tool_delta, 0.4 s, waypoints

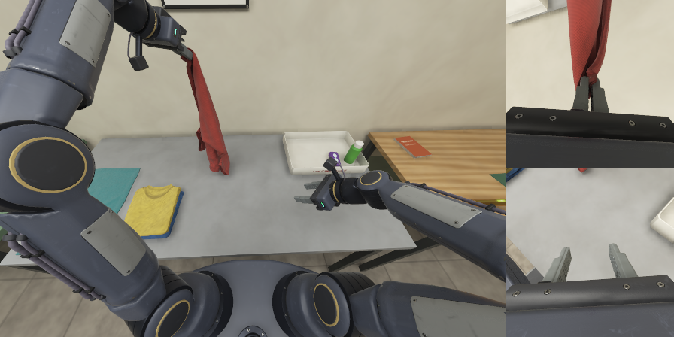R 173 493 307, -51 75 43, 65 0 76, 56. L -191 161 564, 29 64 71, -93 0 38, 3. Base. Head 0 50. Camera 710, 0 77 64, 100 0 0

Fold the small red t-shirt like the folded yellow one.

R500500500500500500500 L509499507502500501503 B500500500 E500499
